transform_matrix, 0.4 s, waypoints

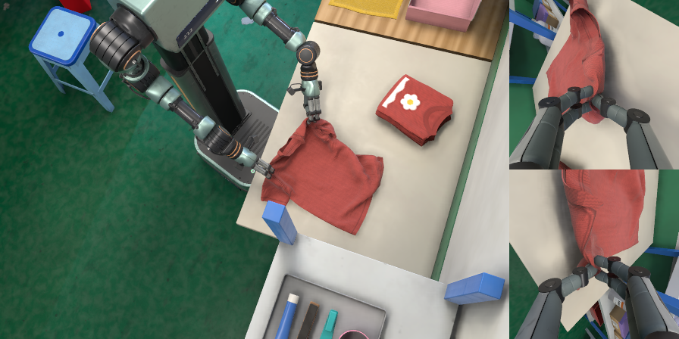R 397 -174 88, 66 14 -74, 73 9 67, 0, tips 0 -4 142, 12 7 144, -12 7 145. L 394 74 88, 45 -57 -69, -70 26 -67, 0, tips 0 4 142, 12 -8 145, -12 -6 144. Base. Camera 873 -413 1695, -31 13 -94, 76 63 -16
right matrix: -0.161 0.735 0.659 0.397 0.986 0.087 0.143 -0.174 0.048 0.673 -0.738 0.088; gripper: 0.000; thumb: 0.000 -0.004 0.142; index: 0.012 0.007 0.144; middle: -0.012 0.007 0.145
left matrix: -0.558 -0.699 0.447 0.394 -0.779 0.256 -0.572 0.074 0.285 -0.668 -0.688 0.088; gripper: 0.000; thumb: 0.000 0.004 0.142; index: 0.012 -0.008 0.145; middle: -0.012 -0.006 0.144
base: 0.000 0.000 0.000

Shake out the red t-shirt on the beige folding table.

right matrix: -0.161 0.736 0.658 0.369 0.986 0.088 0.143 -0.174 0.048 0.672 -0.739 0.060; thumb: 0.000 0.012 0.133; index: 0.012 -0.006 0.138; middle: -0.012 -0.007 0.138
left matrix: -0.538 -0.703 0.464 0.365 -0.794 0.240 -0.558 0.074 0.281 -0.669 -0.688 0.061; thumb: 0.000 -0.011 0.133; index: 0.012 0.008 0.138; middle: -0.012 0.007 0.138
